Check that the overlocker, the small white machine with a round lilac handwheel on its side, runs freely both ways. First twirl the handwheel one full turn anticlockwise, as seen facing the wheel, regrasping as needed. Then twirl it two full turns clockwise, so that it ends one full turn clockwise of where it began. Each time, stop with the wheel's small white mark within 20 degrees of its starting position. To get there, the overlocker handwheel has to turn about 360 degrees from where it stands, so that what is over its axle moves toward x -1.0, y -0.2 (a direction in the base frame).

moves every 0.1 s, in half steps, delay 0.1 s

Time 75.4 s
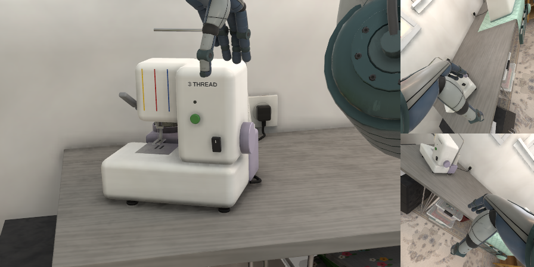C515 R601535434501600500486500599093t515490622i521603619m504605623r487605619l472601598e643457338 L507533475500600499450499413093t515510622i521397619m504395623r487394619l472398598e545458395

hold
Lm500501500
Li498500500m500515501r500508502l500502501
Li496500500m500539494r500536501l501519507
Li495500500m501557477r501558485l504543503
Lm502549466r503559464l508559481
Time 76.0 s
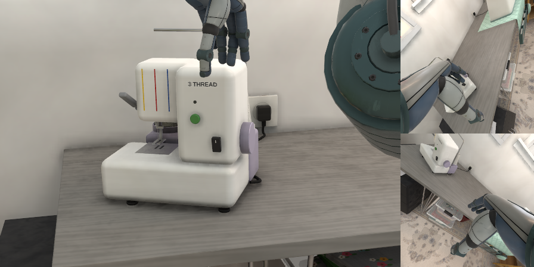C515 R601535434501600500486500599093t515490622i521603619m504605623r487605619l472601598e643457338 L506533475500600499450499413079t515510622i517397619m504436616r487432620l473420605e545458395

Lm502527472r504536463l509546467
Lr502514474l506523471
Lm501503494r501503492l502506489
Lr501501497l501501498
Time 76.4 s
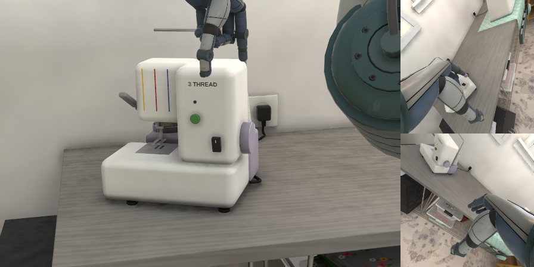C515 R601535434501600500486500599093t515490622i521603619m504605623r487605619l472601598e643457338 L506533475500600499450499413065t515510622i516397619m506463588r491468582l481467574e545458395

Lr500501498l501501497e491496495
Ll501501497e480490486
Lr500500498e472486481
L500500500501502503500t500488500i499511503r500500498l501500499
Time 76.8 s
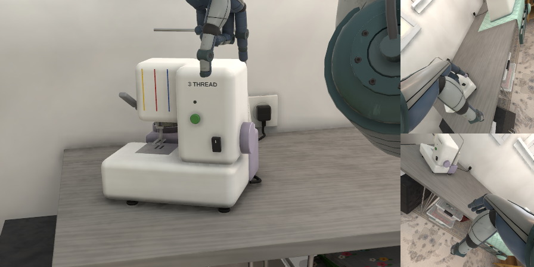C515 R601535434501600500486500599093t515490622i521603619m504605623r487605619l472601598e644457338 L507533475500600499450499413065t515510622i516397619m507464587r491469580l481468571e542456393

L502502504503508506500t500490502i500509503m500500499r500500497l501500499
L508508509507518516500t500497500i500502501m499500500r500500498e518504506
L514514515513528526500t500498499i500503500r500500499e533510510
L519522520518540536500t500500499i500503501e530506504
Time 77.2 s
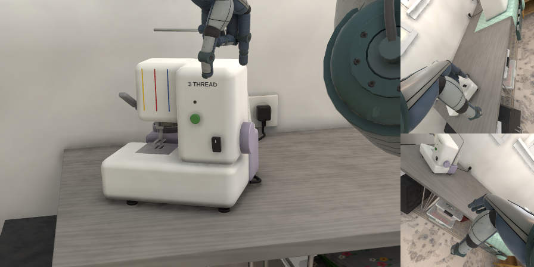C515 R601535434501600500486500599093t515490622i521603619m504605623r487605619l472601598e643457338 L508534477489599506440498420053t515502622i515404621m506464587r491469578l482468570e545457394

L523528525523550544500t500497499i500502500e515500495
L524534530529560554500t500497500e502494489
L527540537534566561500t500490500i500507501m501500499r500500499e489490487
L528542539536564562500t501477499i501521502m501501496r500501496l501500497
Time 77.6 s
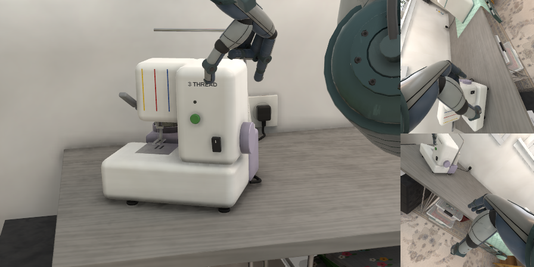C515 R601535434501600500486500599093t515490622i521603619m504605623r487605619l472601598e643457338 L512541484462585537415482451046t515497622i515408622m506464587r491469578l482468570e546456392

L527542537534556557500t500495500i500505501m500500499r500500499l500499500
L523540536533550554500t500509500i500492499m500500502r500500501l500500502
L519534532529538547500i499487498m500499502l500500502
L516530525520528537500e444508514
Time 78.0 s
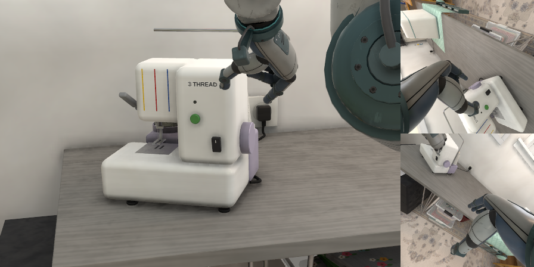C515 R601535434501600500486500599093t515490622i521603619m504605623r487605619l472601598e643457338 L517549494453554570413456476044t515495622i516409622m506464586r491469578l482468570e532455392

L515530522518522533500l500500501e524518530
L518532529518522536500e600532544
L523538541519520548500
L529546549519520559500r500500499
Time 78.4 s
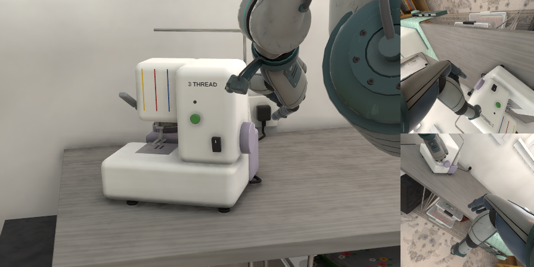C515 R601535434501600500486500599093t515490622i521603619m504605623r487605619l472601598e643457338 L520555500453531583426435483048t515498622i515407621m506464586r491469579l481468571e549463401

L531552555510518566500
L533552554501512565500
L535550555490506566500e563590523
L535550555476502565500e507556532
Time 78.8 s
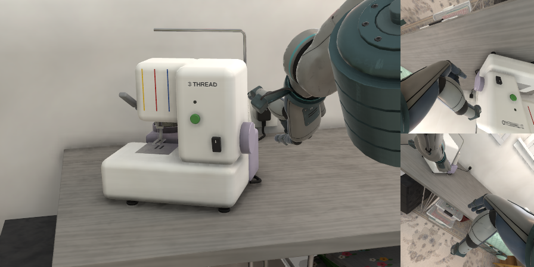C515 R601535434501600500486500599093t515490622i521603619m504605623r487605619l472601598e643457338 L527565513453507588463408488048t515498622i515407621m506463586r491469578l481468571e574485408

L530546552464500558500
L527538550457502551500
L521526547453504542500
L518520541454504531500
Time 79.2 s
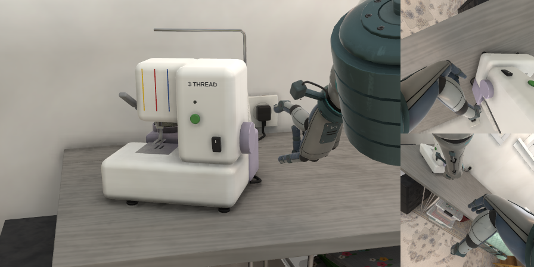C515 R601535434501600500486500599093t515490622i521603619m504605623r487605619l472601598e643457338 L533574523451515586502402518048t515498622i515407621m506463586r491469578l481468571e560492420

L514516531459504523500
L509512524465504517500
L506508517476504509500
L501506510487504506500
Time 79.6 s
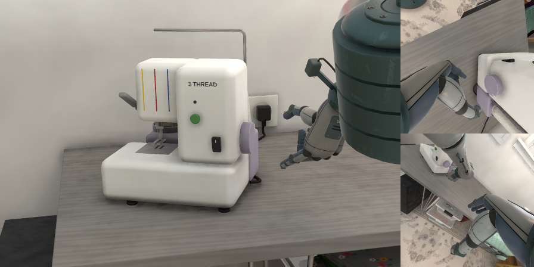C515 R601535434501600500486500599093t515490622i521603619m504605623r487605619l472601598e643457338 L536578529451531581515411544048t515498622i515407621m506463586r491469578l481468571e551506427

L500502504494502503500
hold
hold
hold
